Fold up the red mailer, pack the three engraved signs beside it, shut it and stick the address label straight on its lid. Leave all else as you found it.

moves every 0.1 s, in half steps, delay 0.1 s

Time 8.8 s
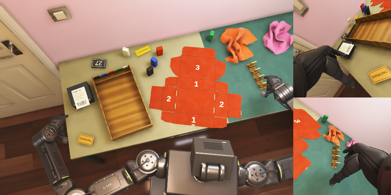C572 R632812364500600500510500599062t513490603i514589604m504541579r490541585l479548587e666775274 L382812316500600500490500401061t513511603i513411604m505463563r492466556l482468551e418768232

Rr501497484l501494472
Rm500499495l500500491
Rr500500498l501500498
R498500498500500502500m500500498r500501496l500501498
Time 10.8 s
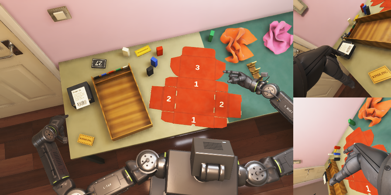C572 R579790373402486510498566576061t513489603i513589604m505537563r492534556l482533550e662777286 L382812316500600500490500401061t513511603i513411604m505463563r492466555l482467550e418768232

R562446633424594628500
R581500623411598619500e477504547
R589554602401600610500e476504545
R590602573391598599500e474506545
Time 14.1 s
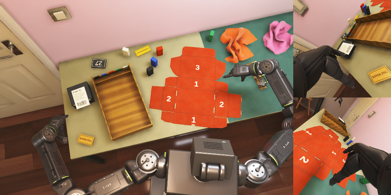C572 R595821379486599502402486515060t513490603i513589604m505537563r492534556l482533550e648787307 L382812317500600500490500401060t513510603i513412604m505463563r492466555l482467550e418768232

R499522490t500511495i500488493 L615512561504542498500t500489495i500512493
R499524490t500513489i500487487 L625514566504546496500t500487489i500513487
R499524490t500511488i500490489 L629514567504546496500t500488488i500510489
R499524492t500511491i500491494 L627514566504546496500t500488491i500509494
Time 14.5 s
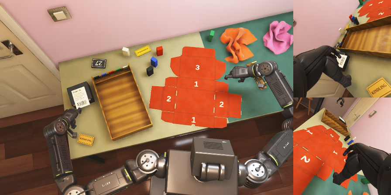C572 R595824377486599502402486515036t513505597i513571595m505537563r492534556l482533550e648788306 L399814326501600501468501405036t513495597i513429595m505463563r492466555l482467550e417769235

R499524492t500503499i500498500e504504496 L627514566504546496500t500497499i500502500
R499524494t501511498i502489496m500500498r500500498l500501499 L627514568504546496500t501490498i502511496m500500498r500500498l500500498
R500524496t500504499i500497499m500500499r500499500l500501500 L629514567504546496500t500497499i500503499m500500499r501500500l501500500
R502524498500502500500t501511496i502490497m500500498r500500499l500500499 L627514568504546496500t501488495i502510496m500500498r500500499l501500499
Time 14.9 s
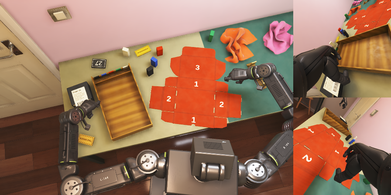C572 R594828377486599502402486515020t513516592i514561590m505537562r492534555l482533549e649789306 L420817337504600502445503416021t513484592i514439590m505463562r492466555l482467549e413771244

R502526498t500498499i499504501m500500501r500500501l500500501 L627514566504546496500t500502499i499496501m500500501r500500501l500500501
R502526498 L627514566504546496500
R502526498 L627514566504546496500
R502526500 L627514568504546496500
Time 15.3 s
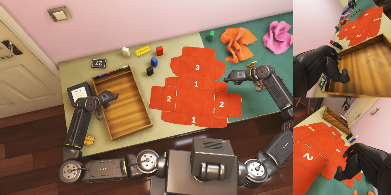C572 R595832377486599502402486516021t514516590i514563591m505537562r492534556l482533550e649791305 L441819349506600502426506434021t514484590i514437591m505463562r492466555l482467550e409773259

R502524500 L627514568504546496500
R502524502 L627514568504546496500
R502524500 L627514566506546495500
R502524500 L627514566506546495500
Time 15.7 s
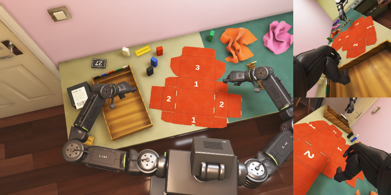C572 R595837377486599502402486516023t514515590i513564591m505537562r492534556l482533550e648793305 L461822360509600501411508455023t514485590i513436591m505463562r492466555l482467550e410776279

R502524500 L625514566506546495500
R502524502 L627516566504546496500e562518638
R502526502 L627516568504546496500
R502526502 L627516568504544496500
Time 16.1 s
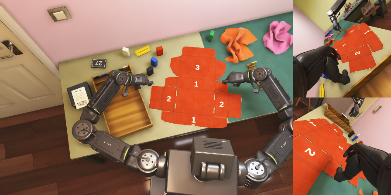C572 R595841377486599502402486516023t514515590i513564591m505537562r492534556l482533550e648795305 L482825371512599500403511480023t514485590i513436591m505463562r492466555l482467550e417780301

R500524500 L625518568504544496500
R500524500 L621526564504540496500
R500524500 L600552556504528498500
R502524500 L575584549e587540566
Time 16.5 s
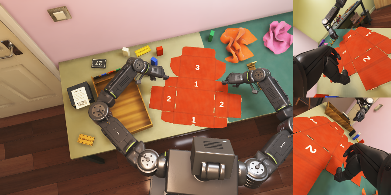C572 R595845378486599502402486516023t514515590i513564591m505537562r492534556l482533550e647797306 L502828382514599498401514505023t514485590i513436591m505463562r492466555l482467550e432783322

R502524500 L542614536e566548542
R500522500 L519624524
R500516500 L501596512
L496554504
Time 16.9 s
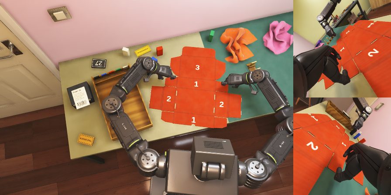C572 R595849378486599502402486516023t514515590i513564591m505537562r492534556l482533550e646798306 L510845389514599498401514509023t514485590i513436591m505463562r492466555l482467550e444790331

hold
hold
hold
hold
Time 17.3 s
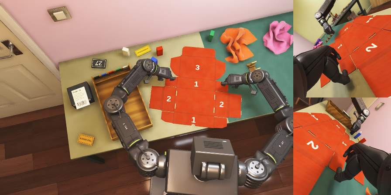C572 R595850378486599502402486516023t514515590i513564591m505537562r492534556l482533550e645799306 L510850389514599499401514509023t514485590i513436591m505463562r492466555l482467550e446794331

hold
hold
R498498498
hold
L500496498
R498498498
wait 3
R500526500e491506507 L502528498
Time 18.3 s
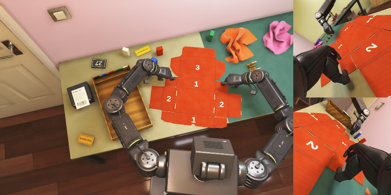C572 R595850379486599502402486516023t514515590i513564591m505537562r492534556l482533550e645799306 L510850389514599499401514508023t514485590i513436591m505463562r492466555l482467550e446794331

R502552502 L504552500
R502556502 L504558500
R502542500 L504542500
R502524498 L502524498
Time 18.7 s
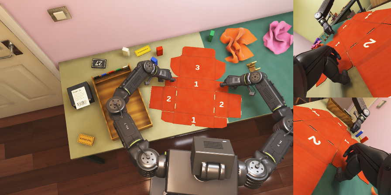C572 R595857379486599502402486516023t514515590i513564591m505537562r492534556l482533550e644801307 L510857390514599499401514508023t514485590i513436591m505463562r492466555l482467550e448797332

R500516496 L500514498
L500510498
hold
R500500500
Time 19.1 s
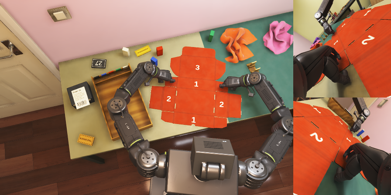C572 R595860379486599502402486516023t514515590i513564591m505537562r492534556l482533550e643803307 L510860390514599499401514509023t514485590i513436591m505463562r492466555l482467550e449799332

hold
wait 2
R500502498 L500502498
R500506498 L500504498
hold
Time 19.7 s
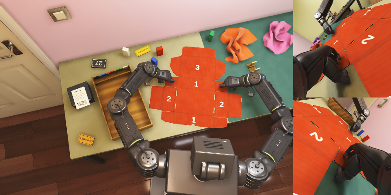C572 R595860379486599502402486516023t514515590i513564591m505537562r492534556l482533550e642803307 L510860390514599499401514509023t514485590i513436591m505463562r492466555l482467550e449799332

L500502498
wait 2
R494500499t500499501 L504500500500502500500t500500501
R488498499 L506500499
R484498500 L512502499
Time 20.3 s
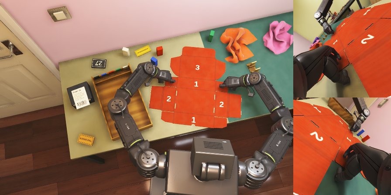C572 R595860379487599502402486516023t513515590i513564591m505537562r492534556l482533550e642803307 L510860389514599499401514509023t513485590i513436591m505463562r492466555l482467550e450799332

R482500500t500500501 L514502497
R482500500t500500501 L516502496
R484500500 L516500494
R488490499 L512492497500500498500
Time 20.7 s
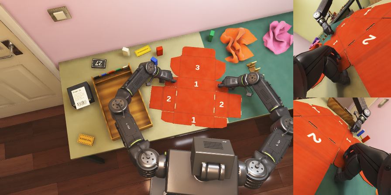C572 R593860379486599502402486516023t513514591i513564591m505537562r492534556l482533550e642803308 L512860389513599499401513509023t513485590i513436591m505463562r492466555l482467550e451799332

R490480499500500500500 L510480497
R488464499500500496500t500502500 L514466497500500502500
R482452500499500492500t500503499 L520452494501500508500
R472446499499500486500t500505498 L529446491501500514500t500496499e506458516
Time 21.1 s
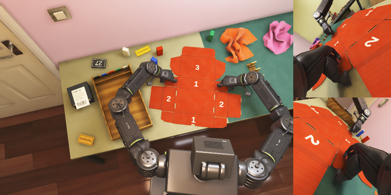C572 R592858380487599502402487516026t514512592i513564591m505537562r492534556l482533550e642802308 L513858390513599499401513509026t514488592i513436591m505463562r492466555l482467550e450798332

R462448502496500482500 L539446492502500518500t500495498e516452522
R452454503496500478500t501507497e480458536 L547454491502500522500
R450464505496500478500t502508497 L549462491502500522500t501492497
R466472501496500484500t502508497 L533472493500502516500t501491497
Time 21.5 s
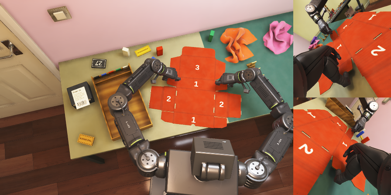C572 R588849380496600501402496517027t513511591i513564591m505537562r492534556l482533550e642796311 L517849389504600500400504509028t513490592i513436591m505463562r492466555l482467550e451791335

R494484499497500494500t503508498 L508482497499502506500t502492497
R531508493501500512500 L468508503497500488500t503493498
R561528490505500528500t502503500 L440528506497500472500
R557528488507500525500t499497501 L442530502499500472500t500501501
